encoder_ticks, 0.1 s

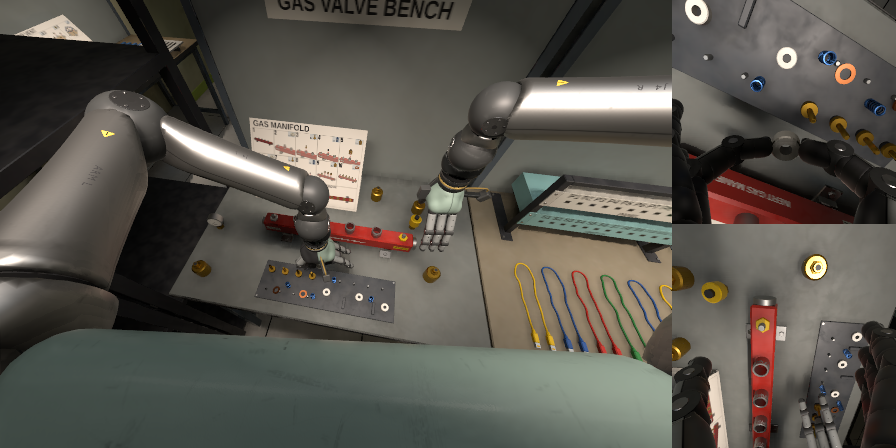R joints 111 44 -118 117 -72 8 -20, 470 -224 237, 0 0 -100, -100 -2 0, 126, tips 0 -75 145, 23 74 147, 0 74 147, -23 74 147. L joints 91 18 -119 113 -62 -11 108, 395 61 92, 0 -1 -100, -27 96 -1, 19, tips 0 21 128, 23 -88 140, 0 -16 130, -23 -92 138. Torso joints 890. Base. Head 2 57. Camera 126 2 743, 54 2 -84, 4 -100 0
3315,2551,711,3380,1228,2138,1815,126,0,-75,145,23,74,147,0,74,147,-23,74,147,3081,2249,692,3338,1343,1926,3281,19,0,21,128,23,-88,140,0,-16,130,-23,-92,138,890,0,0,2048,2076,2697

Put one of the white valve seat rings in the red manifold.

3318,2551,712,3381,1226,2140,1816,126,0,-75,145,23,74,147,0,74,147,-23,74,147,3187,2278,701,3362,1329,2029,2970,5,0,18,127,23,-84,142,0,-12,128,-23,-92,138,889,0,0,2048,2076,2697
